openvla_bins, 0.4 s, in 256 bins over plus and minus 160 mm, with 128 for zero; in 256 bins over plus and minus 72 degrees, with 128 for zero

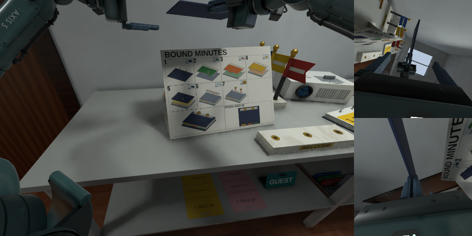R 99 -302 400, -58 -37 73, -5 90 43, 3. L -61 -306 382, 91 -14 40, 4 -91 -42, 110. Base. Head 29 34. Camera 350, 0 -83 -56

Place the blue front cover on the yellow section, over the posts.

128 128 128 128 128 128 0 128 128 128 128 128 128 254 149 82 133 128 128
